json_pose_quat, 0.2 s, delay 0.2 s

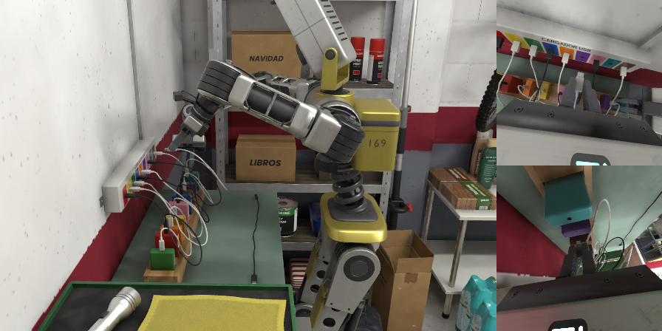R 494 -202 146, -3 64 -77, -100 -5 0, 11. L 498 -45 284, 64 3 -76, 4 -100 0, 15. Base. Camera 197 1208 703, 6 -93 -35, -100 -6 0
{"right": {"position": [0.494, -0.202, 0.146], "rotation": [0.237, -0.680, 0.649, 0.246], "gripper": 0.011}, "left": {"position": [0.498, -0.045, 0.284], "rotation": [0.009, -0.939, -0.019, -0.343], "gripper": 0.015}, "base": [0.000, 0.000, 0.000]}

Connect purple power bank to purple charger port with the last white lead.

{"right": {"position": [0.494, -0.201, 0.119], "rotation": [0.234, -0.677, 0.652, 0.246], "gripper": 0.000}, "left": {"gripper": 0.000}}
